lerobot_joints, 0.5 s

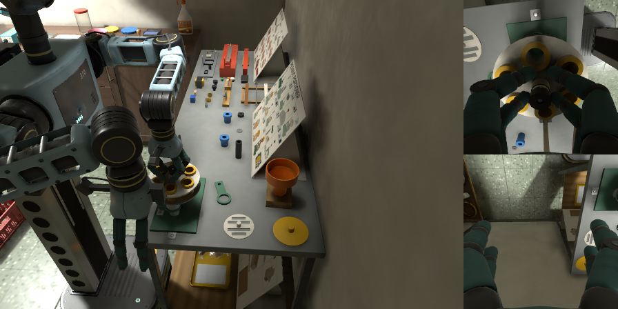R joints -15 106 30 106 -71 99 114, 404 -402 1147, 0 0 -100, 0 100 0, 112, tips 19 -66 131, 19 66 131, -19 66 131, -19 -66 131. L joints 96 -5 -92 83 -83 88 -98, 379 -123 1031, 0 0 -100, -99 11 0, 13, tips 19 15 130, 19 -13 128, -19 -21 131, -19 20 131. Torso joints 740. Base. Camera 588 -749 1631, -5 77 -64, 100 6 0
{"right_j1.pos": -14.7, "right_j2.pos": 106.4, "right_j3.pos": 30.3, "right_j4.pos": 105.9, "right_j5.pos": -70.6, "right_j6.pos": 99.4, "right_j7.pos": 114.1, "right_grip.pos": 100, "right_thumb_x.pos": 18.6, "right_thumb_y.pos": -65.9, "right_thumb_z.pos": 131.1, "right_index_x.pos": 18.6, "right_index_y.pos": 65.8, "right_index_z.pos": 131.2, "right_middle_x.pos": -18.6, "right_middle_y.pos": 65.8, "right_middle_z.pos": 131.2, "right_ring_x.pos": -18.6, "right_ring_y.pos": -65.8, "right_ring_z.pos": 131.2, "left_j1.pos": 96.5, "left_j2.pos": -5.2, "left_j3.pos": -91.8, "left_j4.pos": 83.3, "left_j5.pos": -83.4, "left_j6.pos": 88.3, "left_j7.pos": -98.1, "left_grip.pos": 11, "left_thumb_x.pos": 18.6, "left_thumb_y.pos": 15.5, "left_thumb_z.pos": 129.8, "left_index_x.pos": 18.6, "left_index_y.pos": -13.3, "left_index_z.pos": 128.5, "left_middle_x.pos": -18.6, "left_middle_y.pos": -20.6, "left_middle_z.pos": 131.1, "left_ring_x.pos": -18.6, "left_ring_y.pos": 19.9, "left_ring_z.pos": 130.7, "t1.pos": 740.1, "forward.pos": 0.0, "left.pos": 0.0, "turn_left.pos": 0.0}

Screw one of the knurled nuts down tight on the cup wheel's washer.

{"right_j1.pos": -14.7, "right_j2.pos": 106.4, "right_j3.pos": 30.3, "right_j4.pos": 105.9, "right_j5.pos": -70.5, "right_j6.pos": 99.3, "right_j7.pos": 114.1, "right_grip.pos": 100, "right_thumb_x.pos": 18.6, "right_thumb_y.pos": -65.8, "right_thumb_z.pos": 131.2, "right_index_x.pos": 18.6, "right_index_y.pos": 65.7, "right_index_z.pos": 131.2, "right_middle_x.pos": -18.6, "right_middle_y.pos": 65.7, "right_middle_z.pos": 131.2, "right_ring_x.pos": -18.6, "right_ring_y.pos": -65.7, "right_ring_z.pos": 131.2, "left_j1.pos": 95.8, "left_j2.pos": -4.2, "left_j3.pos": -91.0, "left_j4.pos": 85.7, "left_j5.pos": -84.0, "left_j6.pos": 88.9, "left_j7.pos": -122.7, "left_grip.pos": 0, "left_thumb_x.pos": 18.6, "left_thumb_y.pos": 2.1, "left_thumb_z.pos": 124.2, "left_index_x.pos": 18.6, "left_index_y.pos": 5.0, "left_index_z.pos": 120.3, "left_middle_x.pos": -18.6, "left_middle_y.pos": 7.6, "left_middle_z.pos": 118.7, "left_ring_x.pos": -18.6, "left_ring_y.pos": -5.8, "left_ring_z.pos": 119.3, "t1.pos": 740.1, "forward.pos": -0.1, "left.pos": 0.1, "turn_left.pos": 0.0}
